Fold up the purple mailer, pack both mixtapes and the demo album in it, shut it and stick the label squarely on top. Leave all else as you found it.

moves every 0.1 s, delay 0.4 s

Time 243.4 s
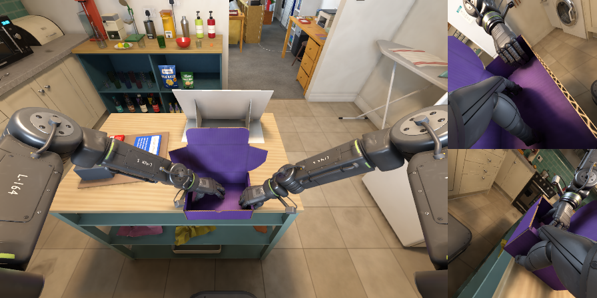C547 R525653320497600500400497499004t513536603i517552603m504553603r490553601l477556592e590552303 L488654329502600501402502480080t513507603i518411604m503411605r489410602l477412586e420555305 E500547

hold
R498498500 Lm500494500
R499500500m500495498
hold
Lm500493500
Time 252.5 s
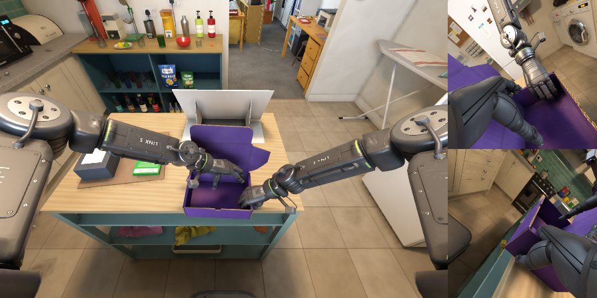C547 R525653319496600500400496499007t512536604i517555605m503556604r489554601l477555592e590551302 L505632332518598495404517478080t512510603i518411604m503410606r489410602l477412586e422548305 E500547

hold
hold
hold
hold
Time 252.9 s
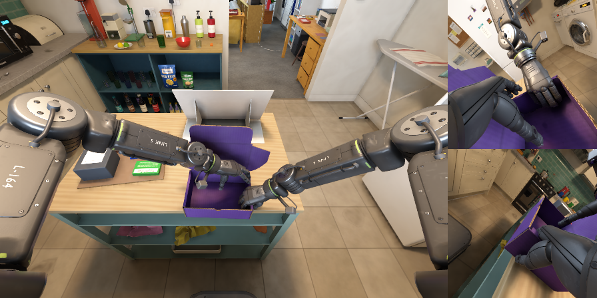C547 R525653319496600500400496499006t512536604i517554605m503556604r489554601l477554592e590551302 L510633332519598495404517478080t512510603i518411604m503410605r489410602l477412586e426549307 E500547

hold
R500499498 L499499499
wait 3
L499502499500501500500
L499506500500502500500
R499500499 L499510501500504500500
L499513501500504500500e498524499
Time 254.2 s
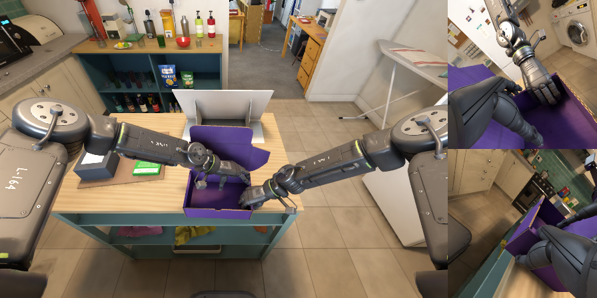C547 R525653319496600500400496499006t513536604i517554605m503555604r489554601l477554592e590551302 L510635332519598495404517480080t512510603i518411604m503410605r489410602l477412586e425551307 E500547

Li499502501
L500505499i498505502
L499497499i498509504
L499491499i498510504
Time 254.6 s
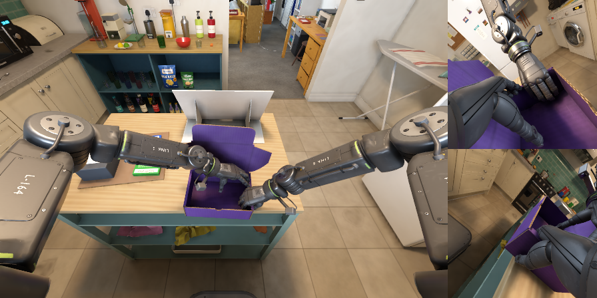C547 R525654319496600500400496499006t513536604i517554605m503555604r489554601l477554592e590552302 L510639333519598494403517483080t512510603i519409603m503410605r489410602l477412586e425558306 E500547

L499488499i498511504
L500489499
Li500501500
Li500496499
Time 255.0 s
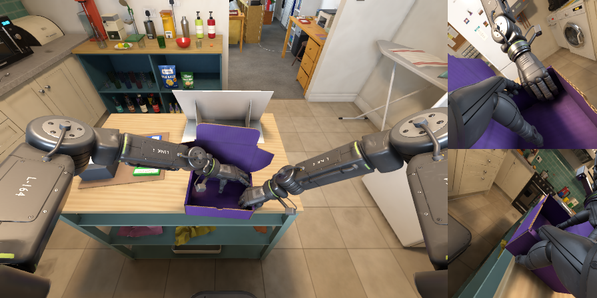C547 R525654319496600500400496499006t512536604i517554605m503555604r489554601l477554592e590553302 L510641333520598494403519483080t512510603i519405602m503410605r489410602l477412586e424560306 E500547

Li501495499
hold
Rt501509497
R500499499
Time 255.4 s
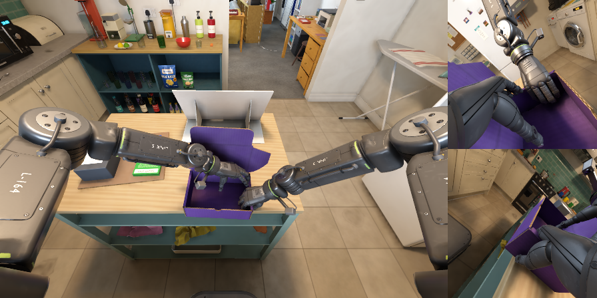C547 R525654319496600500400496499006t512536604i517554605m503555604r489554601l477554592e590552302 L510637333519598494403517483080t512510603i517415605m503410605r489410602l477412586e424556306 E500547

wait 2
Rt500504499i500498500r500499500 L499492499t500495501i500505500m500506499r500506500l500504502
Rt500499500i500499500r500499500 L498484498t500489501i500511500m500511499r500511500l500508504
Ri500501500m500501500r500501500l500501500 L492473497502500501500t500488501i500510500m500512500r500511500l500510505
Rt500499500i500502500m500502500r500502500l500502500 L483467495503501503500t500487500i500506499m500513500r500511500l500510503
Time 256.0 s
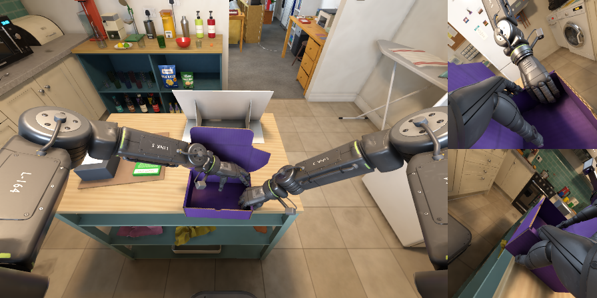C547 R525654319496600500400496499006t513536604i517555605m503555604r489554601l477554592e590552302 L510637333518598494403517483080t512510603i518413605m503410605r489410602l477412586e425556306 E500547

Rt500499500i500503500m500503500r500503500l500503500 L465473493505502506500t500495500i500506499m500506501r500510500l500506502
R500498499t500498499i500503500m500504500r500503500l500504500 L449485490505502509500t500495500i500504500m500505500r500504500
R499493499t500486499i500509500m500509500r500509500l500508500 L436495491504502510500t500497500i500504500m500503500r500504500
R499484499t500475499i500514501m500514501r500512501l500513500 L431499493502502509500t500488499i500503500
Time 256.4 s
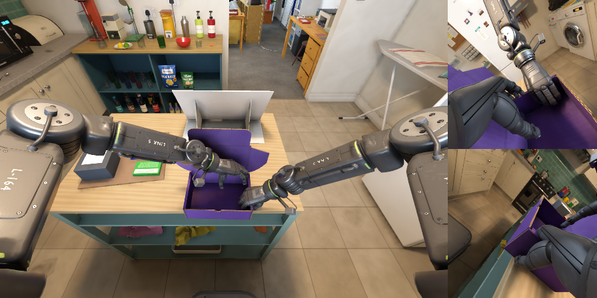C547 R525654319496600500400496499008t513534605i517555605m503555604r489554602l477554592e590552302 L509633332518598494403517483067t513501605i518423606m503420605r489419602l477421590e424552306 E500547

R500466499t500476500i500517501m500516501r500514501l500513500e506474495 L429500495501503507500t500499500i500501500e452500471
R501450501500501500500t500485500i500511500m500510501r500510500l500508500e511463490 L429500496500503506500t501489500i500506500m500504500e449512467
R507443506500506499500i500503499m500503500r500505500l500505500e517460484 L433501496499503505500t500504500i500499500m500501500l499500500e451519465
R513448513500510498500i500498499m500498500r500500499e518465481 L441502497499502505500t500503500i500499500e459522469
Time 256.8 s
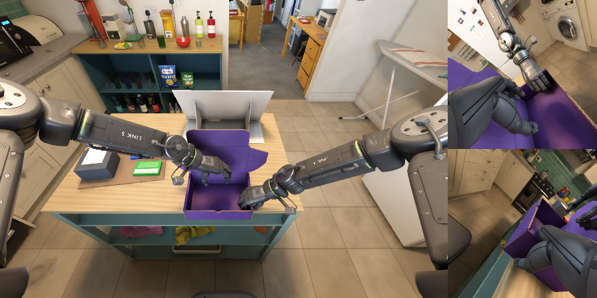C547 R525653319496600500400496499022t512527604i517561605m503562604r489561602l477560592e590552302 L492626330509600500401509486052t513493605i518428605m503428605r489428602l477427592e415539302 E500547

R518465517499514497500i500496500m500497500r500499500e517479484 L459509498m500498500e473523477
R519483518499514497500m500497500e512492489 L477515499e486524489
R514499514499510498500 L491518499e495521497
R508507508 L498516499e499517500
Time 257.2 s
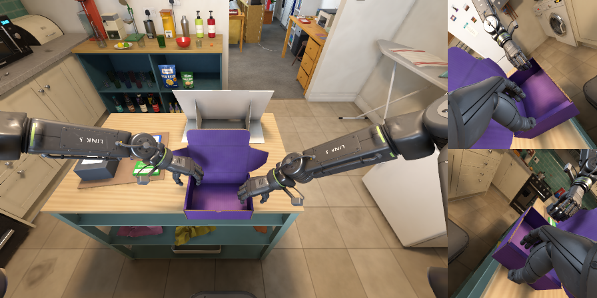C547 R526637320496600501400496502053t512508604i517574605m503574605r489572602l477572592e594541299 L470626329503600500401503489043t513487605i518431605m503431605r489429602l477427592e399540291 E500547

R503507502 L499510499e500512501
L500505499
hold
hold
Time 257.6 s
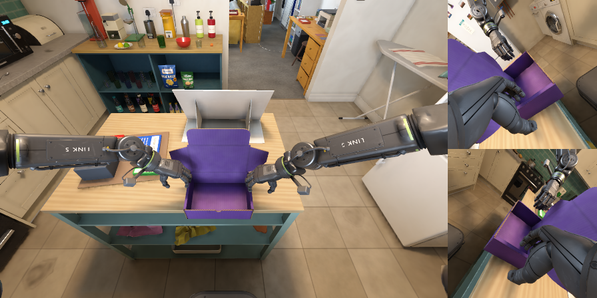C547 R531631326499600500401499516051t512508604i517570605m503571605r489571602l477573592e599535295 L461631329501600500401501490049t513492604i518429605m503429605r489429602l477427592e392547285 E500547

hold
hold
hold
R500502500 L500501497500499500500
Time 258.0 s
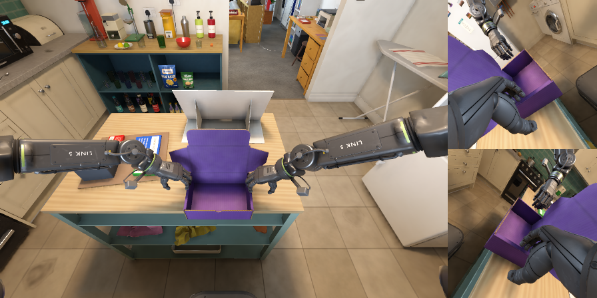C547 R532633326499600500401499517051t512508604i517570605m503571605r489571602l477573592e599537295 L461633329501600500401501489049t513492604i518429605m503429605r489429602l477427592e392551285 E500547

R500504500500498500500 L500503495500498500500
R500508501500497500500 L499507493500497500500
R500511501501496500500 L500509492500496500500e499505499
R500512501 L500511494e498508499
R500512500e500510502 L500512496e500511500
R501514500i500501500e498512504 L500512498e500511502
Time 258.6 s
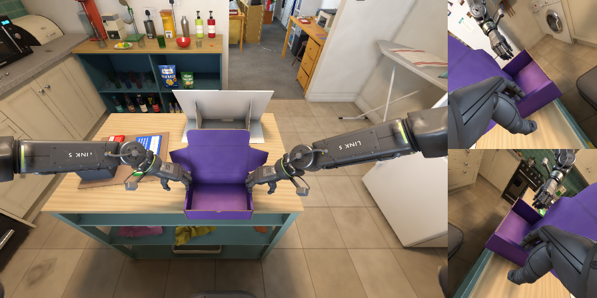C547 R532634327499600500401500516051t512508604i517570605m503571605r489571602l477573592e599538295 L461634328501600500401501488049t513492604i518429605m503429605r489429602l477427592e392551285 E500547

R501514500499500499500e497510504 L499514499e502510502
R501511502 L499512500e503507503
R502509506 L499510503i502500501e503505503
R502508513i501502501m500501502 L499508510
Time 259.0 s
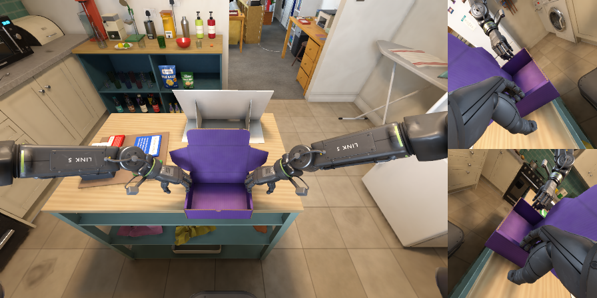C547 R531636328498600501401498513050t512508604i517570605m503570604r489571602l477573592e599541297 L461636328502600500401502485049t513492604i517429605m503429605r489429602l477427592e391552285 E500547

R502508522 L499507518
R501507529m499502503 L499507526
R502506533 L500506532i499501501m500498501
R502502532m498504504e491510507 L500504533i497502501
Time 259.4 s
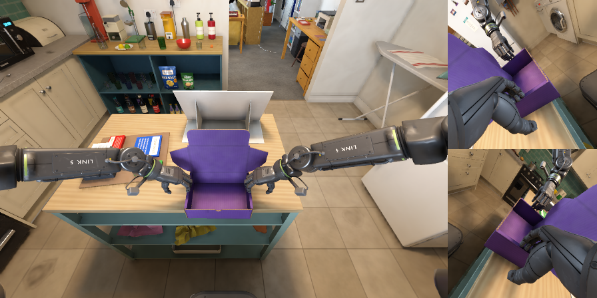C547 R531637329497600501401497512050t512508604i518570605m504570604r489571602l477573592e600544298 L461637329503600500401503485049t513492604i517429605m503430605r489429602l477427592e391555286 E500547

R503495528i499499500e496507503 L499498530
R510481519497503499500m498506504e507502495 L494484521499498502500i497504500
R519466509495506500500m498505503e519493485 L487469512497496501500i497505500m500496501
R535457499492511501500m499500500e531488474 L471458502494491500500
